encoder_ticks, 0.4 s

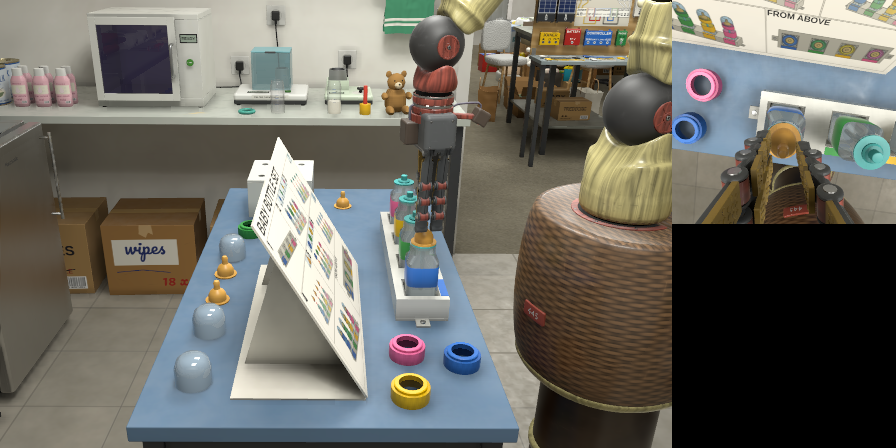R joints 3 -9 34 114 0 41 6, 436 -17 176, 0 0 -100, -15 -99 0, 24. Torso joints 249. Base. Camera 924 867 578, -32 -86 -39, -94 35 1
2078,1948,2430,3340,2049,2519,2117,24,249,0,0,2048

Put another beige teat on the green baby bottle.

2080,1927,2405,3338,2051,2564,2096,34,249,0,0,2048
